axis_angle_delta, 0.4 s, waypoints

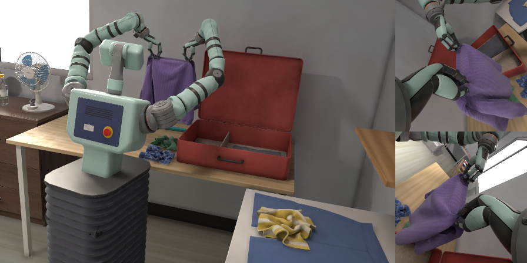R 518 -135 516, 16 5 -99, 6 100 6, 0, tips 10 36 103, 17 47 105, 3 50 105. L 467 39 517, 16 5 -99, -59 81 -5, 1, tips 15 -36 103, 23 -48 105, 4 -51 106. Base. Camera -1194 -915 748, 88 36 -31, 40 -91 8

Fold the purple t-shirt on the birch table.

right position: -0.1 0.0 0.1; rotation: 0.09 -0.81 -0.58 0.1; gripper: 0.0; thumb: 0.7 2.4 -1.3; index: 0.0 -1.8 -0.8; middle: 0.1 -1.0 -0.5
left position: -0.1 0.1 0.1; rotation: 0.45 -0.69 0.57 0.1; gripper: 0.0; thumb: 0.2 -2.3 -1.2; index: -0.6 1.6 -0.7; middle: 0.0 1.1 -0.5
base: -6.0 11.4 3.0
